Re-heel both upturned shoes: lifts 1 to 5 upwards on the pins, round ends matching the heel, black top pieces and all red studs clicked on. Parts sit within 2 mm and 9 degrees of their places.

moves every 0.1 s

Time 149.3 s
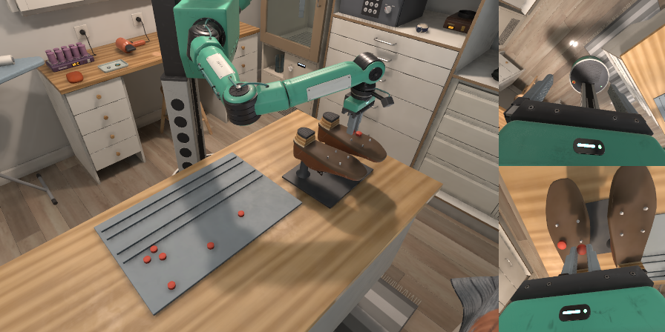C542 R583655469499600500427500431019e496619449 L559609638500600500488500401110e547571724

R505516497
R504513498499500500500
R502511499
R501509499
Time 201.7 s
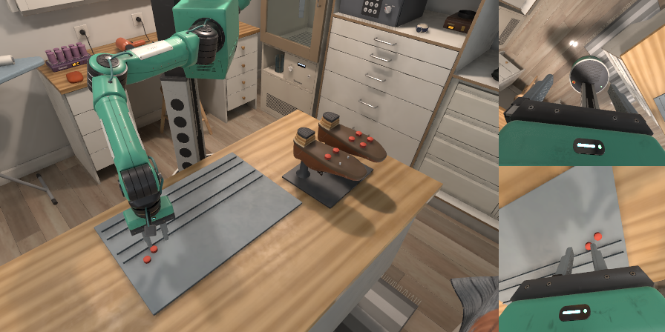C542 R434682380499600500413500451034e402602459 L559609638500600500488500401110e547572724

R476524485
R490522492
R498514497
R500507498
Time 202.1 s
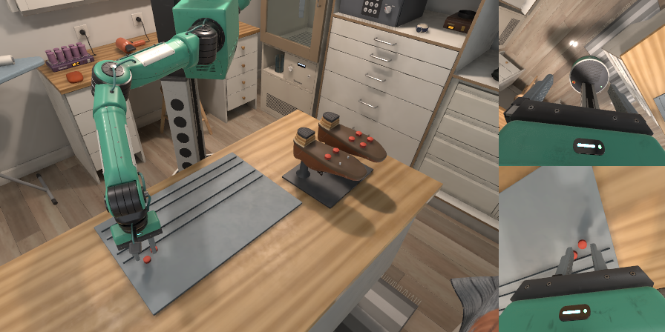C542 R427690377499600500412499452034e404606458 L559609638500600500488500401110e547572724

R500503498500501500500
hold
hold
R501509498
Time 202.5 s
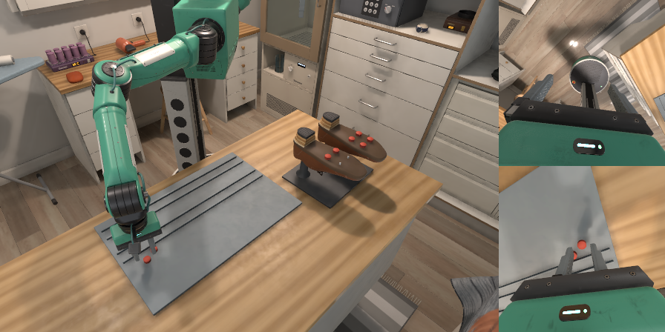C542 R427690377499600500412499453034e404606458 L559609638500600500488500401110e547572724

R501514498499500500500
R501516498
R500514498
R500510499
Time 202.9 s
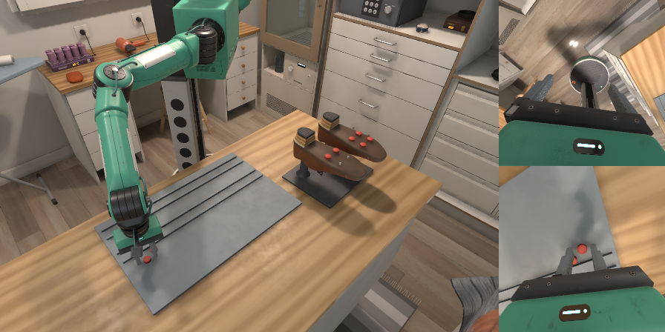C542 R427694377499600499412498453034e405607457 L559609638500600500488500401110e547572724

hold
hold
R501503498501500500476
hold
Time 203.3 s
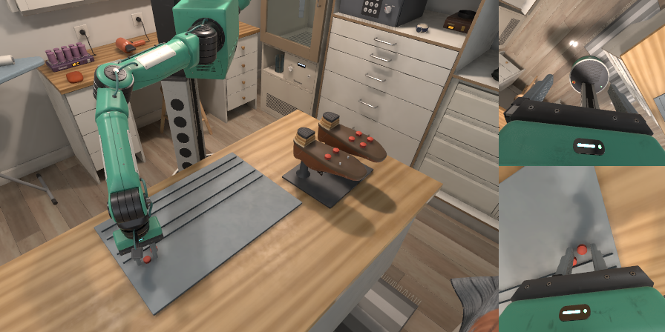C542 R427695377499600500412499453034e405608457 L559609638500600500488500401110e547572724

R501504498
R500504499500500500500
Re486499509
hold
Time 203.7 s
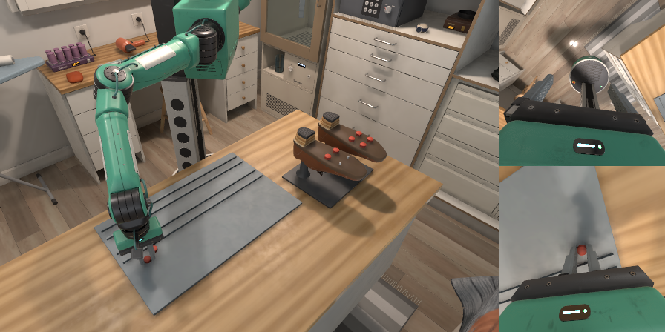C542 R428695377499600500412499453019e405608457 L559609638500600500488500401110e547572724

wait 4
R500503498
hold
R500503498
hold
hold
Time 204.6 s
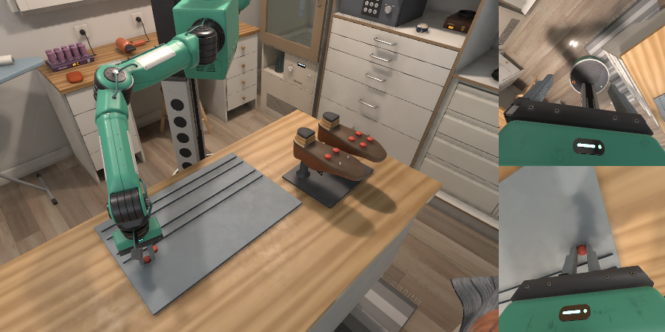C542 R427695377499600500412499453019e405609457 L559609638500600500488500401110e547572724

R501494499
R505485501
R517478507500499500500
R532477513
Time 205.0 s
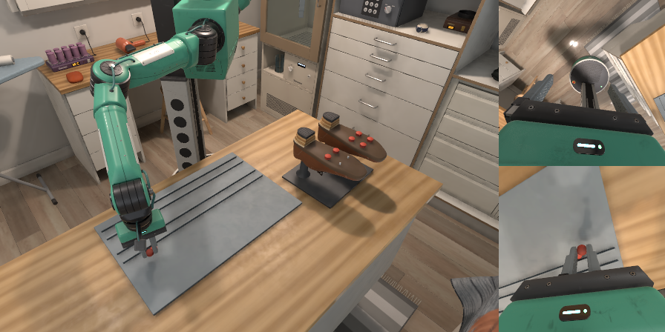C542 R432688379499600499412499452019e403605458 L559609638500600500488500401110e547572724

R543479518500498500500e487482510
R548483521501497500500e490486508
R550486522501497500500e493489506
R550488523501497500500
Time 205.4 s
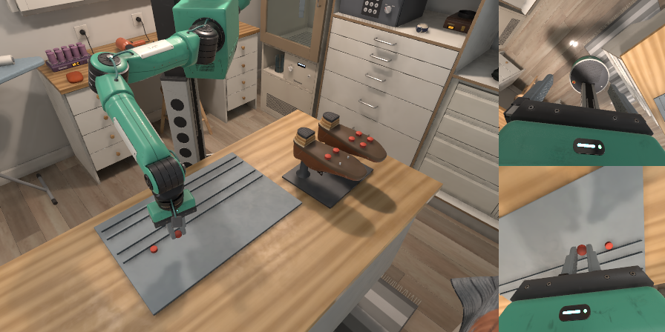C542 R452680388499600499414498449019e404600459 L559609638500600500488500401110e547572724

R549489522
R551488522500498499500
R551489522500497500500e503494499
R550489522501497500500e504498498
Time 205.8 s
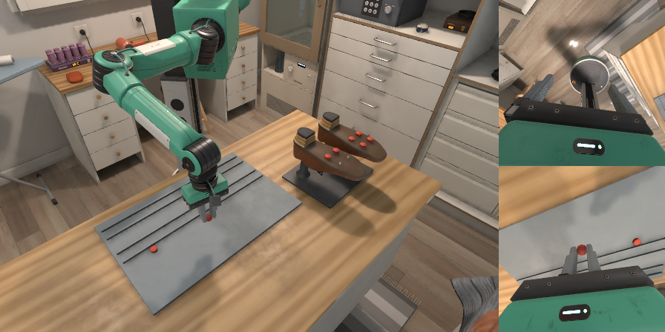C542 R472675398499600499416498446019e408598456 L559609638500600500488500401110e547572724

R551489523501497500500e507500496
R550488523e509501495
R551488522500498500500e512501494
R551488522500497499500e514503493
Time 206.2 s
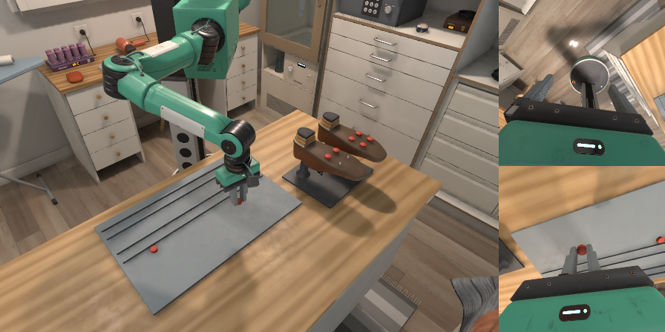C542 R493669408499600499418499443019e416599452 L559609638500600500488500401110e547572724

R550489522501497500500e517506492
R550488522501497500500
R550489522
R550488522500498500500
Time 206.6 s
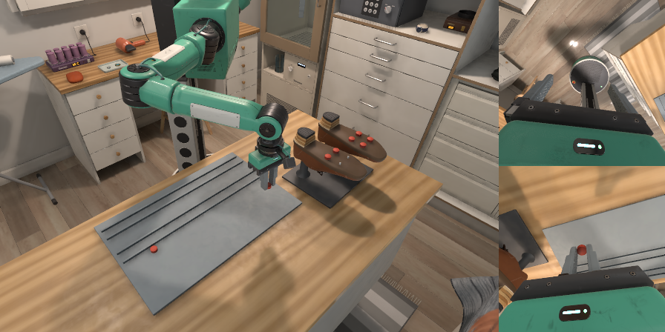C542 R514663417499600500420499440019e428603447 L559609638500600500488500401110e547572724

R550488522500497500500
R551488523500497500500
R551489523500497500500
R551490522500497499500
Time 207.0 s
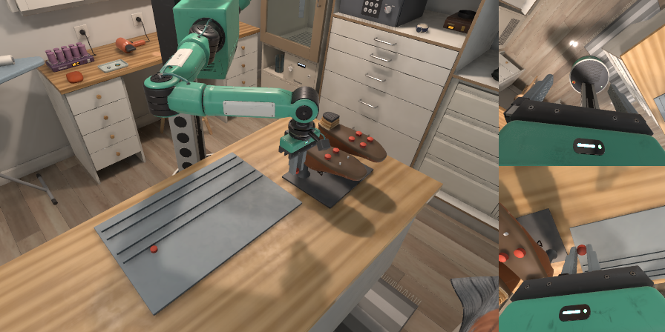C542 R535658427499600500423499437019e444608443 L559609638500600500488500401110e547572724

R552490523
R552491523500498500500
R551494523501497500500
R551496523500497500500e545506503
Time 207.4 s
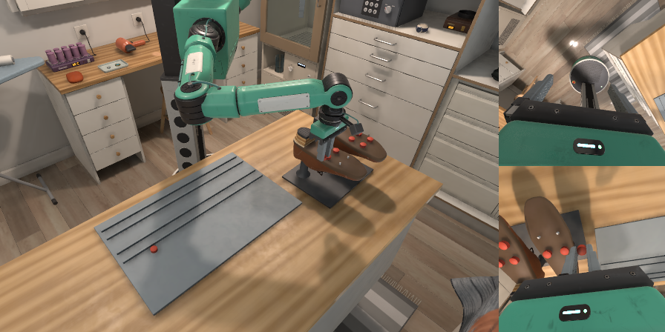C542 R556654437500600500425500434019e464613442 L559609638500600500488500401110e547572724

R550498522500498500500e544504506
R546500520500498500500e540502507
R535503515
R524504509500499500500
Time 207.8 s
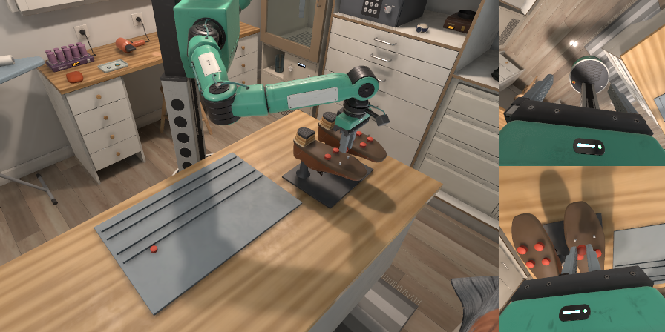C542 R573653445499600500427499432019e482615444 L559609638500600500488500401110e547571724

R512505504
R505506500
hold
R501503499
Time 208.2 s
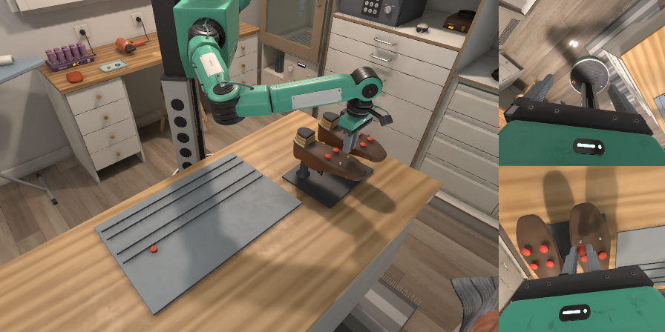C542 R575654445499600500427500432019e485616445 L559609638500600500488500401110e547571724

hold
hold
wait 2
R502502498
hold
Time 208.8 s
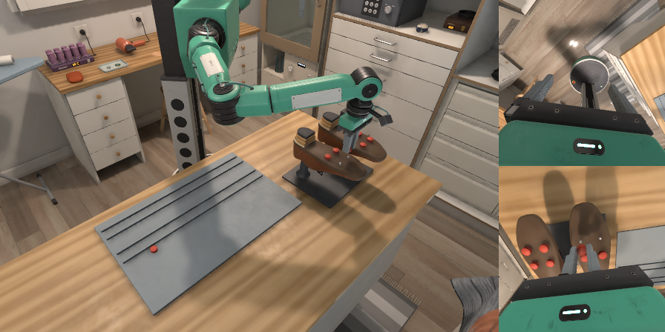C542 R575654445499600500427500432019e485616445 L559609638500600500488500401110e547571724

R502501499
hold
hold
hold
R504508497
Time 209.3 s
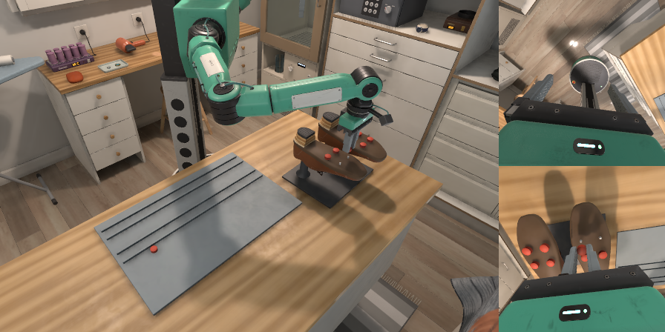C542 R575654446499600500427500432019e485616445 L559609638500600500488500401110e547571724

R506514496
R505516496
R503514497
R502511498
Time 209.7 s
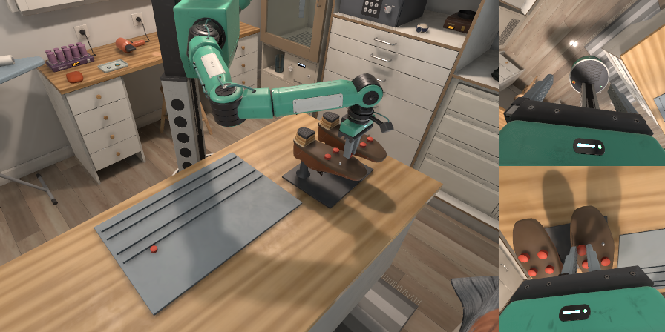C542 R576659445499600500427499432019e486617446 L559609638500600500488500401110e547571724

R501509499
R501511499
R502514499
R502516498
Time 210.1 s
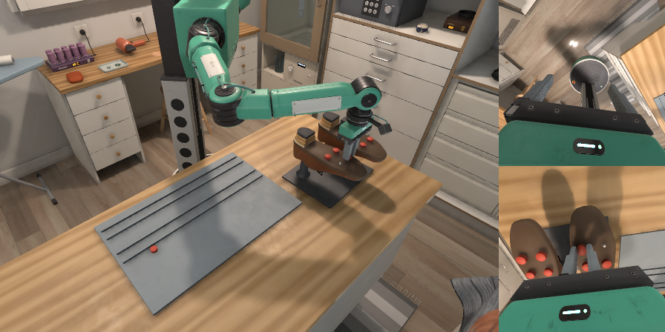C542 R576661445500600500427500432019e486618446 L559608639500600499488499401110e547571724

R502520498
R502520498
hold
hold
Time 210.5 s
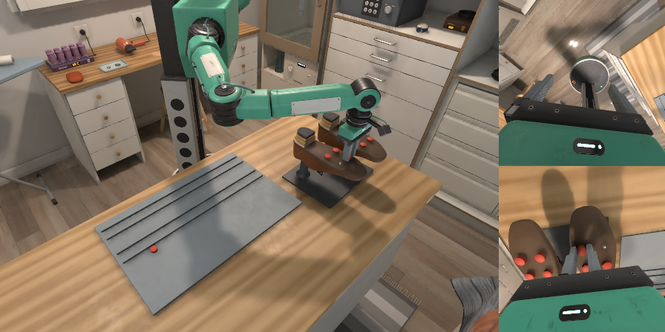C542 R576662445500600500427500432019e486618446 L559609639500600499488499401110e547571724

hold
R502510498
R502505498
R502502499
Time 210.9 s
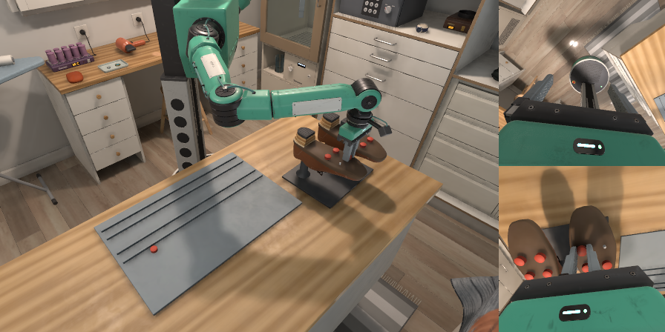C542 R576662445499600500427500432019e486618446 L559609638500600500488500401110e547571724

R502500499
hold
hold
R502500499500500499510
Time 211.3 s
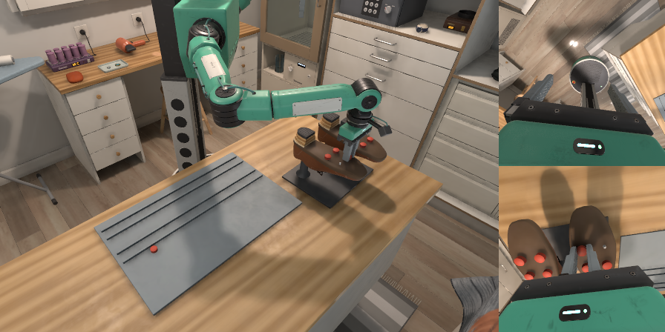C542 R576662445499600500427499432019e486618446 L559609638500600500488500401110e547571724

hold
R501500498500500500500
R501502498
R501498498
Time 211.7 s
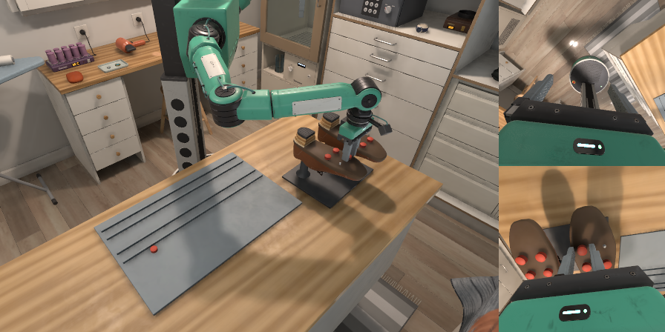C542 R576661445500600500427500432029e486618445 L559609638500600500488500401110e547571724

R500489498
R491483494500500500505
R475483488
R460490481
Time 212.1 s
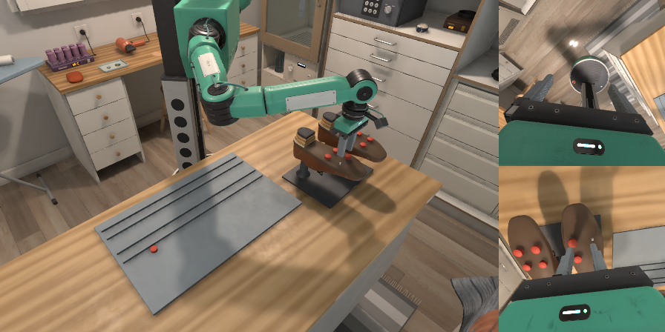C542 R569654442500600499427499432034e481616444 L559609638500600500488500401110e547571724

R453498478
R451505477
R451509477
R451511477
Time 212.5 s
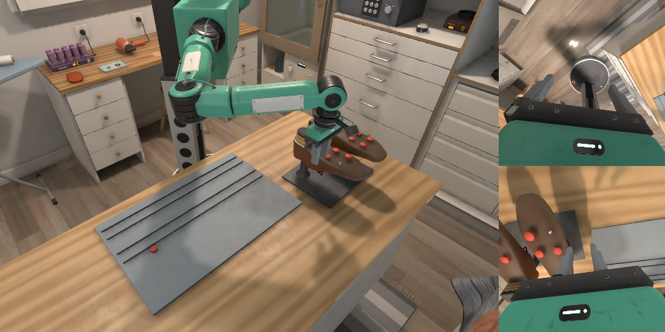C542 R548655433500600499427500432034e460612442 L559609638500600500488500401110e547571724

R451512477
R450512477
R450513477e447485507
R451514477
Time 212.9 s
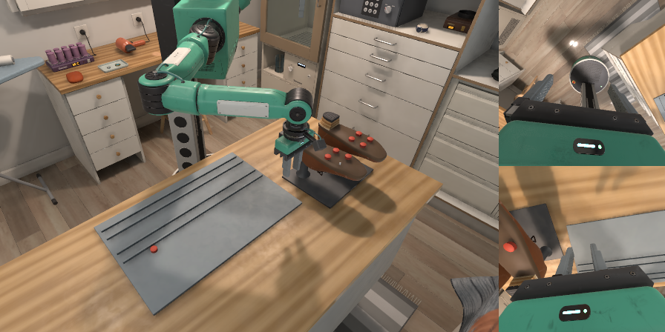C542 R526660425500600500427500432034e440606443 L559609638500600500488500401110e547572724

R451515477
R450515477
R452514477
R452514477e458487517
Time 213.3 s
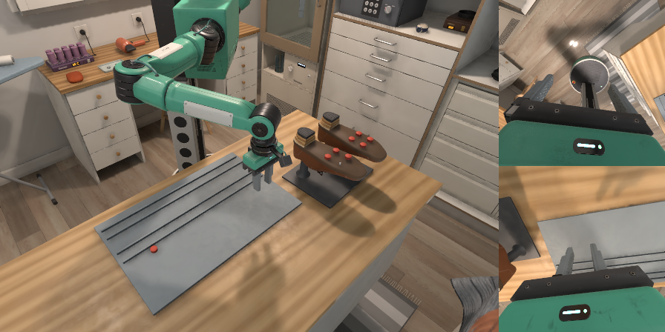C542 R505665416500600500427500432034e424601448 L559609638500600500488500401110e547572724

R451514477e459491518
R451514477
R450514477
R450515477
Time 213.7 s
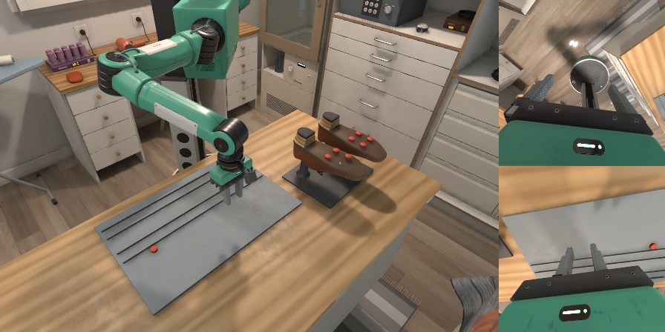C542 R484670407500600500427500432034e412598454 L559609638500600500488500401110e547572724

R451514477e467494520
R451514477e470497519
R451515477e473496518
R450515477e474497518
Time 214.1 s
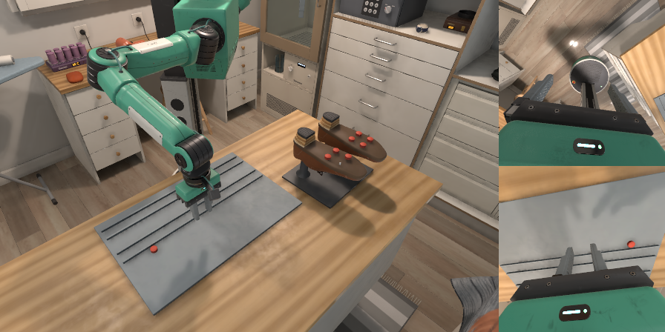C542 R463675399500600500427500432034e403597459 L559609638500600500488500401110e547572724

R451514477500499500500e476499517
R451515477e479501515
R450516477e481501514
R454519479e483505512
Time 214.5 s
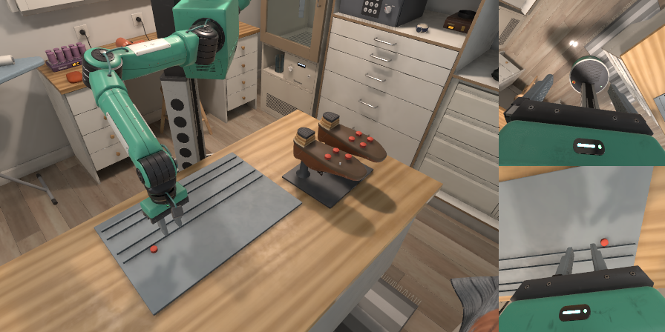C542 R442680390500600500428500431034e399599462 L559609638500600500488500401110e547572724

R457523480
R469524485
R484523491
R495518496
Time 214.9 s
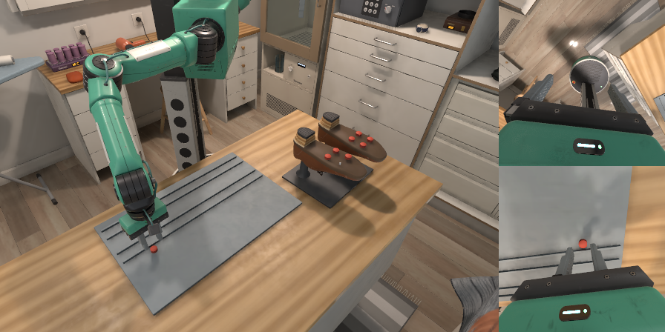C542 R431689385500600500428500431034e398603462 L559609638500600500488500401110e547572724

hold
hold
hold
hold
R501508498
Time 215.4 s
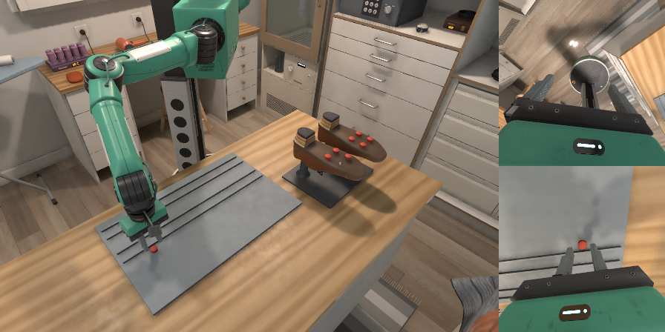C542 R430690386499600500428499431034e398603462 L559609638500600500488500401110e547572724

R501514497500501501500
R501516497
R500514498
R500509499
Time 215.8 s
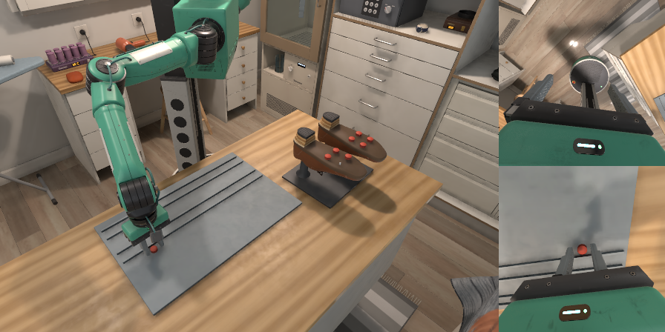C542 R430695385499600500427499432034e400605461 L559609638500600500488500401110e547572724

hold
hold
R500503498501500500476
hold
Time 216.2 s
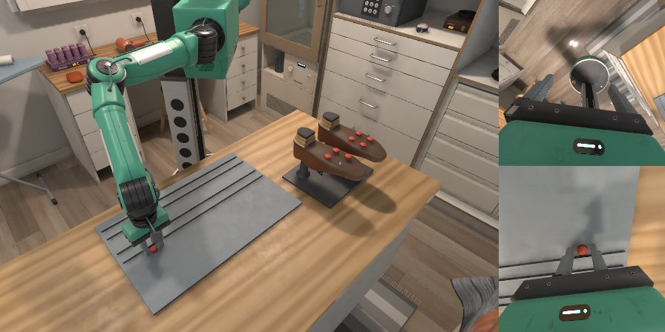C542 R430695385499600500427499432034e400605461 L559609638500600500488500401110e547572724

hold
hold
hold
hold
R502494499e486496511
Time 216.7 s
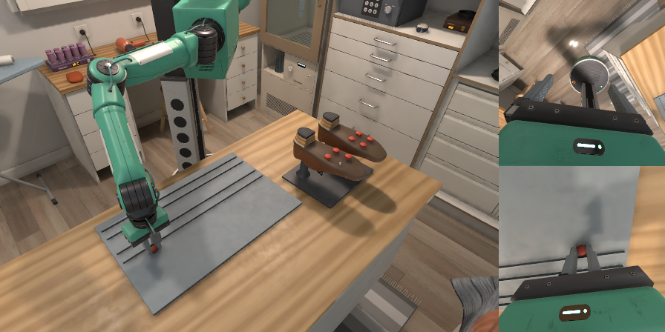C542 R430695385499600500427499432019e400605461 L559609638500600500488500401110e547572724

R505485501e485490512
R517478505e487485511
R531477511e490481510
R543479515e493485507
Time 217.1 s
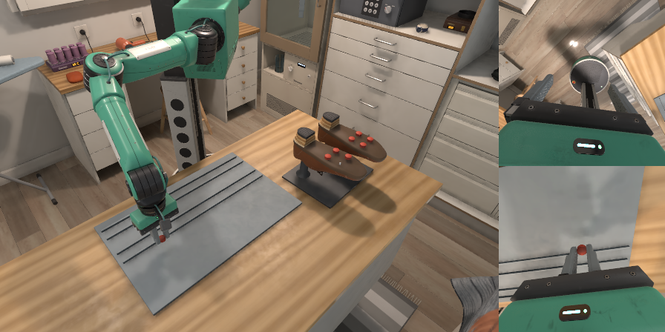C542 R439685389499600500427499432019e399602462 L559609638500600500488500401110e547572724

R547483517
R550486517
R550488518
R551488519e503494499
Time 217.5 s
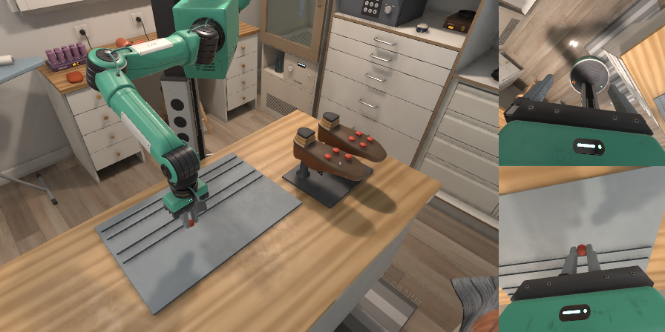C542 R460679396499600500427499432019e403598460 L559609638500600500488500401110e547572724

R551488519e504497498
R551488518e507498496
R551488518e509498495
R551488519e511500494
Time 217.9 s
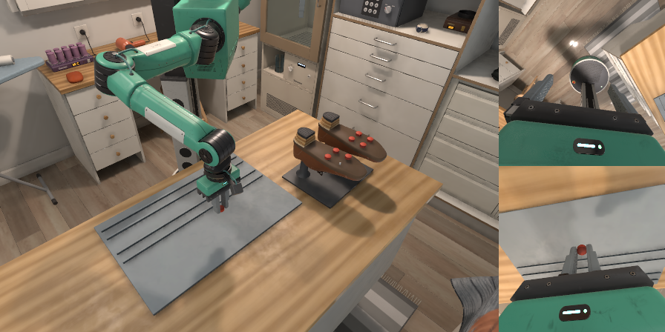C542 R481673404499600500427499432019e409598455 L559609638500600500488500401110e547572724

R550488518e513501493
R550488518e515504492
R551489519
R551489519
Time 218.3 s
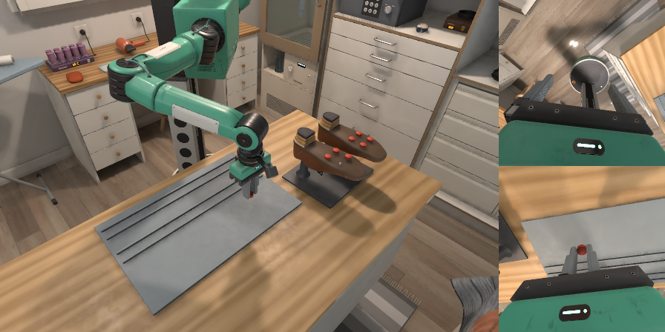C542 R502667413499600500427499432019e420600450 L559609638500600500488500401110e547572724

R551488518
R551488518
R551488518
R551488519
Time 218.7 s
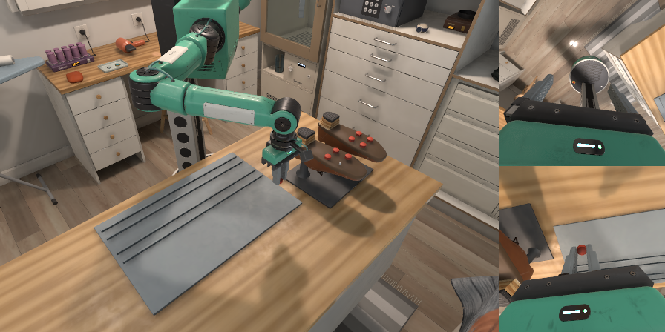C542 R523661421499600500427499432019e434604445 L559609638500600500488500401110e547572724

R550488518
R550489518
R551489518
R551490519
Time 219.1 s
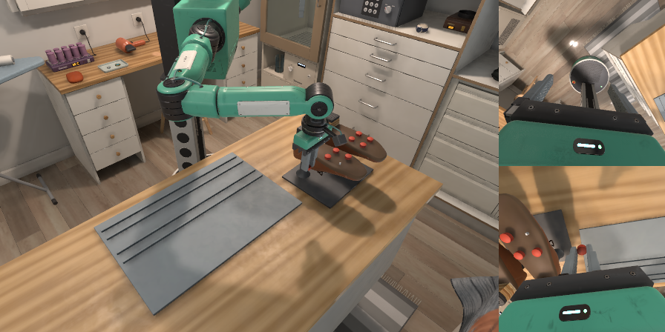C542 R544656429499600500427499432019e453610442 L559609638500600500488500401110e547572724

R551491519
R549493518e541505502
R545496516e537502504
R535499512e527501504
